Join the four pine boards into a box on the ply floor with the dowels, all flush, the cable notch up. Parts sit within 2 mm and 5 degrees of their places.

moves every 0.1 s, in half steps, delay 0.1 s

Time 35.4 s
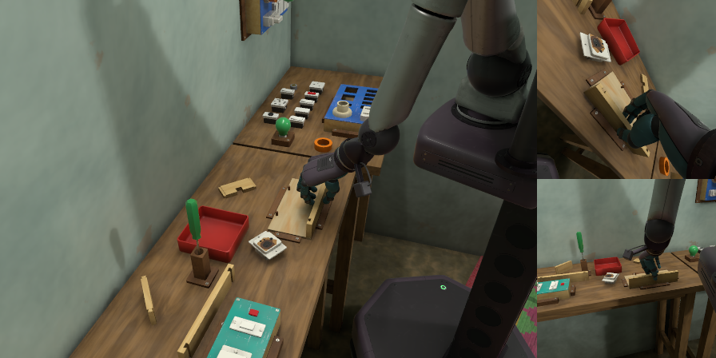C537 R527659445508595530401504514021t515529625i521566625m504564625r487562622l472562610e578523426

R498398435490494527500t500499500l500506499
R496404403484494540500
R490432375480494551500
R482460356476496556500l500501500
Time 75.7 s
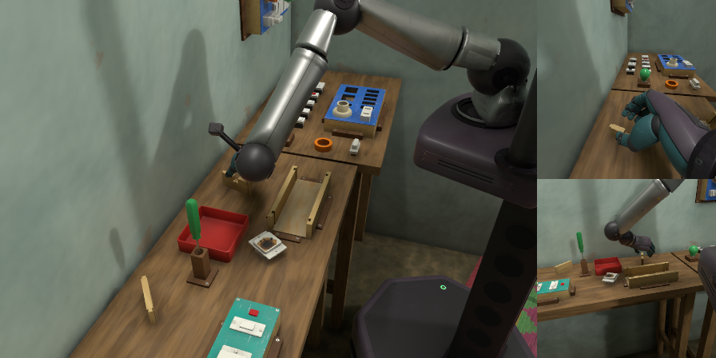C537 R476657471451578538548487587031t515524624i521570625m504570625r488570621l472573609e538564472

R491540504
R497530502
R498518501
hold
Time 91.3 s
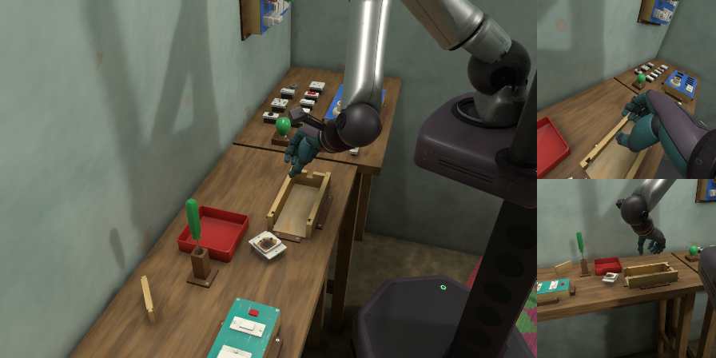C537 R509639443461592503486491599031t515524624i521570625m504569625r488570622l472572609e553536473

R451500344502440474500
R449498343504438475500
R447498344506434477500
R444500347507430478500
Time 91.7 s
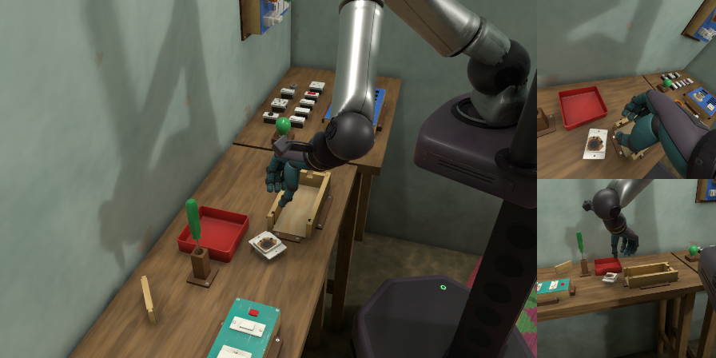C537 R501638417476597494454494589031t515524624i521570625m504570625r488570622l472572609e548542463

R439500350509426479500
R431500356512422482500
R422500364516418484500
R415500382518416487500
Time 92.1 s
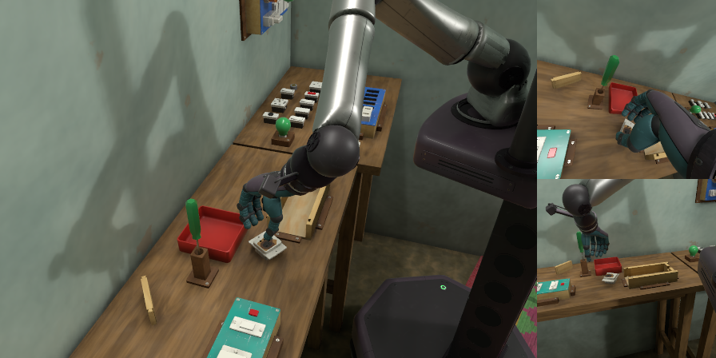C537 R491638393491599493422498562031t515524624i521570625m504569625r488570622l472572609e544550453

R406500400521416492500
R396500424524416496500
R387500447526416499500
R378500473531418503500
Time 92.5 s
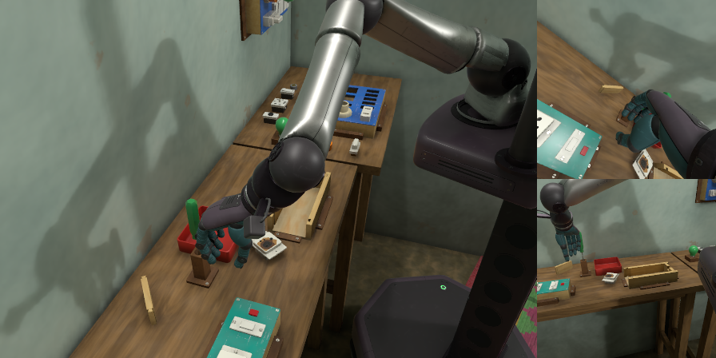C537 R478638378499600501403499525031t515524624i521570625m504569625r488570622l472572609e542556447

R373502494532420504500
R374512515533426506500
R383522531533434506500
R405536535529448507500
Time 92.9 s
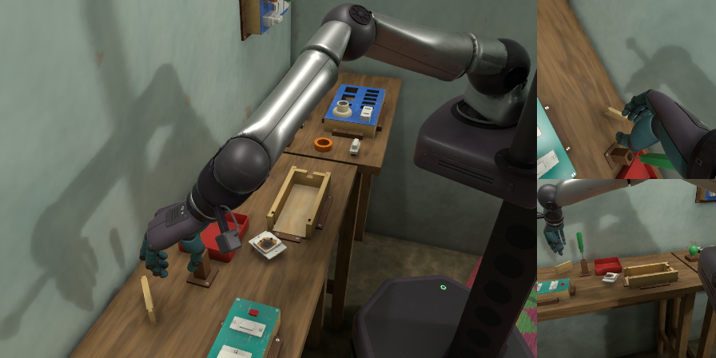C537 R455639376494598519403498476031t515524624i521570625m504570625r488570622l472572609e538569442

R428544533523460506500
R453544528516472506500
R472536522511482505500
R488530514
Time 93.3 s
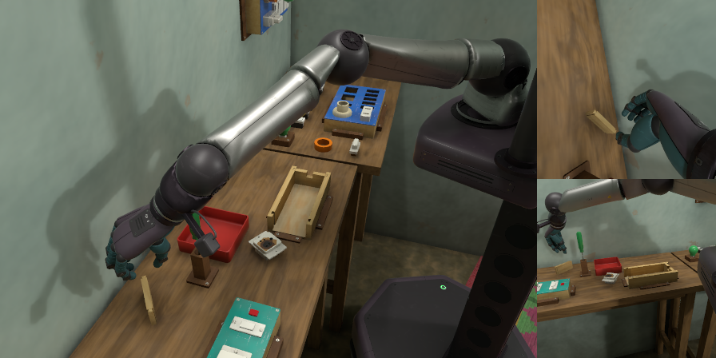C537 R443645381486595529411501455031t515524624i521570625m504570625r488570622l472573609e537577441

R496524508
R502518503
R506512501
hold
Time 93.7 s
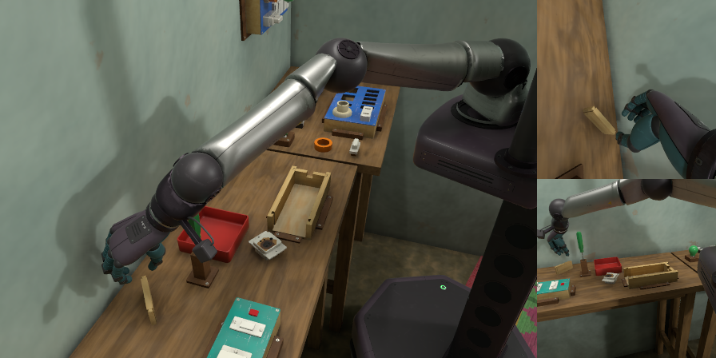C537 R441649382484594530412501452031t515524624i521570625m504570625r488570622l472573609e536579441

hold
hold
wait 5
R511510492502500499500
R515524482
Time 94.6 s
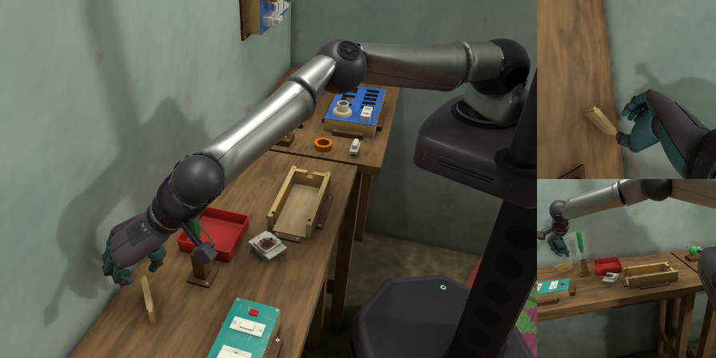C537 R441649382484594530412501453031t515524624i521570625m504570625r488570622l472572609e536580440

R517544476
R517556479
R514560485
R512556489
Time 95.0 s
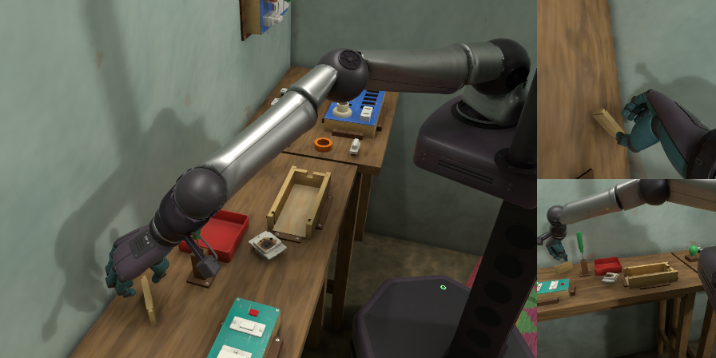C537 R442656379485594531412502453031t515524624i521570625m504570625r488570622l472572609e537585436

R511544492500500500500
R509530496
R509518499
hold
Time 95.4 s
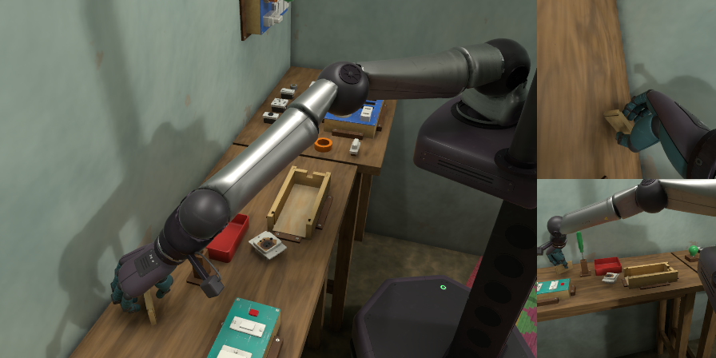C537 R443663377485594531412502453031t515524624i521570625m504570625r488570622l472572609e537588435

R507504500
hold
hold
hold
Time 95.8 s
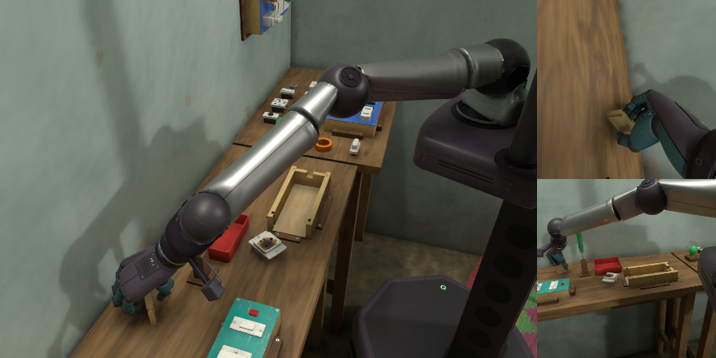C537 R443664377485594531412502453031t515524624i521570625m504570625r488570622l472573609e537589434

Rt500505500i500496500m500496500r499494500l500495500
hold
Rt500505500i500496500m500496500r500494500l500495500
Rt500504500i500496500m500496500r500494500l500494500
Rt500504500i500496500m500496500r500494500l500494500
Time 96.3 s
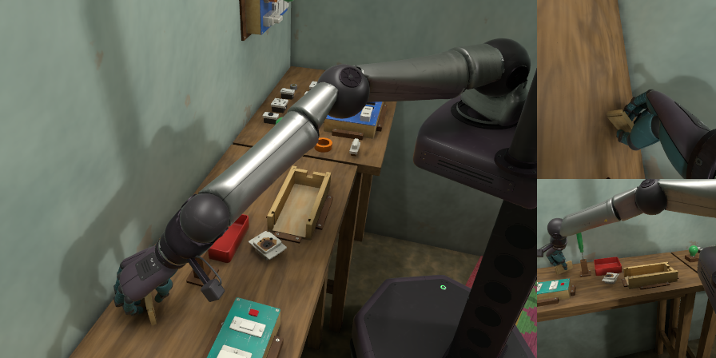C537 R443664377485594531412502453022t515529624i521566625m504565625r487564622l472567609e537589434

Rt500504500i500496500m500496500r500494499l500494500
Rt500504500i500496500m500495500r500494499l500494500
Rt500504500i500496500m500495500r500494500l500494500
Rt500504500i500496500m500495500l501494500
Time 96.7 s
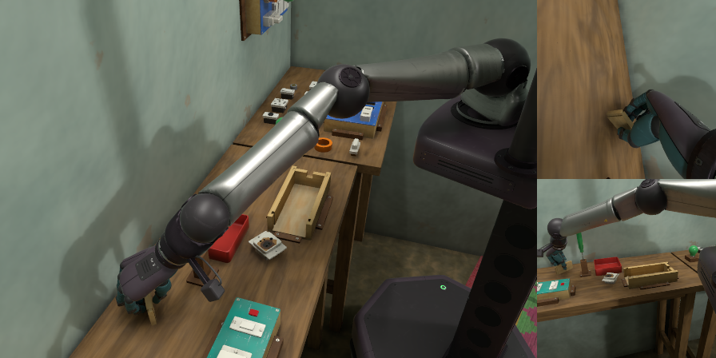C537 R443664377485594531412502453011t515534624i521560625m504560625r487556621l472559610e537589434

Rt500502500i500495500m500495500r500496500l501495500
Rt500499500i500501500m500495500r500499500
Rt500506498i499498499m500500499r500499499l500499500
Rt501515496i499494498m500499499r501498499
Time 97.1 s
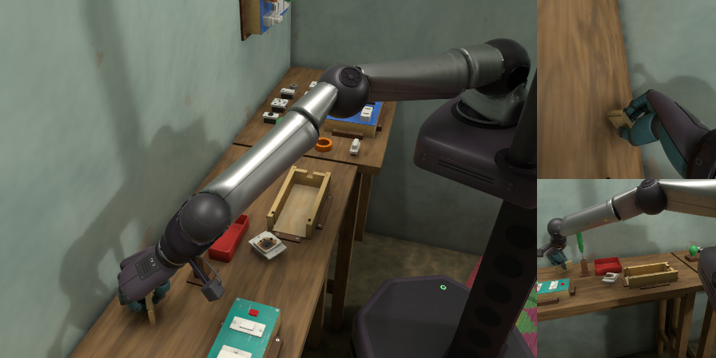C537 R443664377485594531412502453009t515533625i521559626m504555626r487553622l473553610e537589434

Rt502522492i499490496m500497497r501497499
R508496501t502522492i500488496m501495498
R513480501501500502500i500487495m501494497
R519458499504498502500
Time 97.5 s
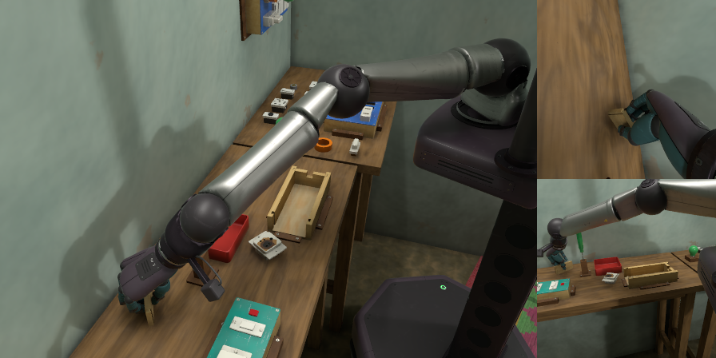C537 R443664377485594531412502453006t516537624i521559625m504556625r488552622l472553610e537588435

R528430495507496503500t501521492r500496498
R540408491509494506500
R558392486513490508500
R579388481518484512500
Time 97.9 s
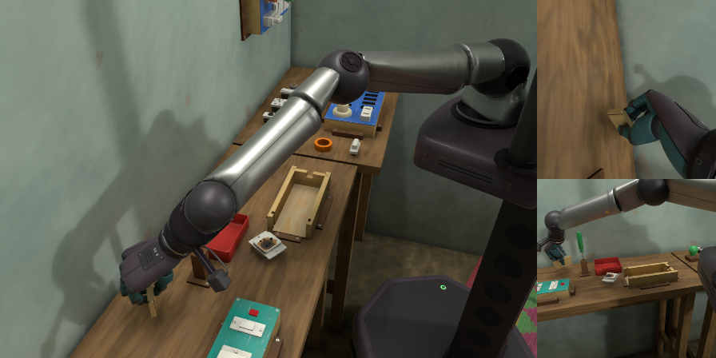C537 R446655377483593533413502451006t516536624i522559625m504556625r487552621l472553610e537581437

R605396475522480514500
R623412477526476516500
R640434477528474519500
R651456485528470519500e530414528
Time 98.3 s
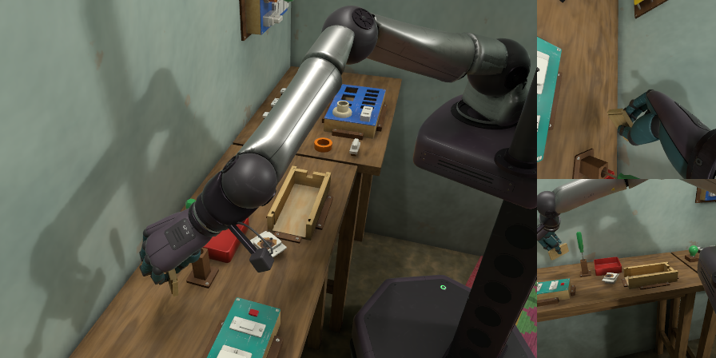C537 R462636373470586542419501441006t516536624i522559625m504556625r487552621l472553610e542558441

R657478497520466515500
R658490513512462511500
R652498540506460505500
R641502565503458500500e533426609
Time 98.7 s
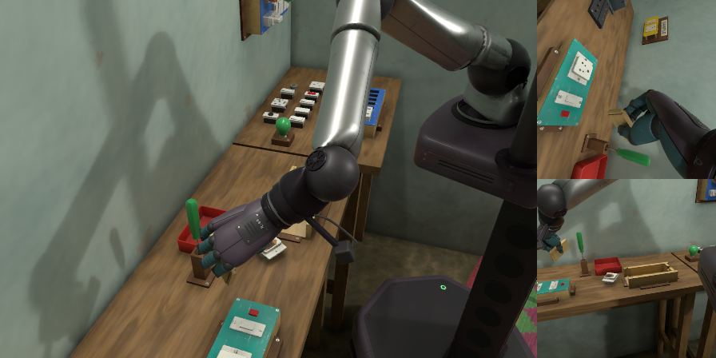C537 R486631373454578543432500427006t516536624i522559625m504556625r487552621l472553610e548544447

R623504595502456499500e539430632
R603506619499458496500t500521492m500495498e548436652
R579504637496460488500e562440669
R559506647492462479500e579446679
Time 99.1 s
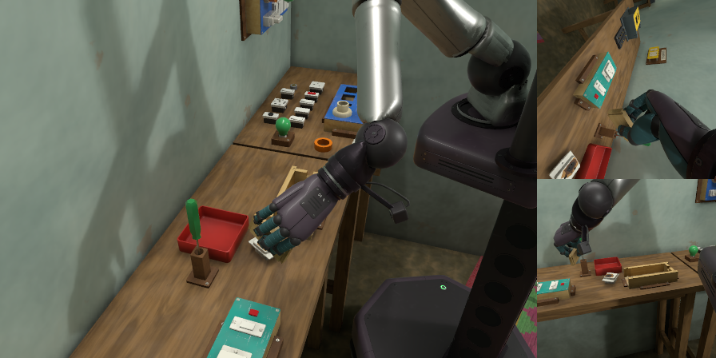C537 R504631387445577531451500413006t516536624i522559625m504556625r487552621l472553610e555533466

R542516651489466471500e588458670
R531530649489468466500e587470644
R522546636489472466500e566486612
R514558617490478468500e541500576
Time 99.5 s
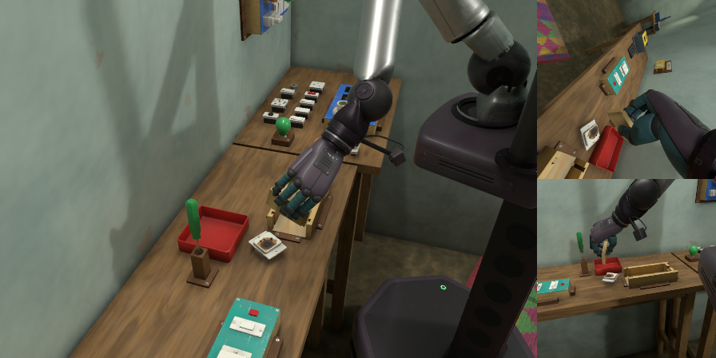C537 R511634411452586517469502405006t516536624i522559625m504556625r487552621l472553610e568527489

R509562594492484474500e514512551
R505562570495488482500
R506552547496492488500
R506542530499494491500
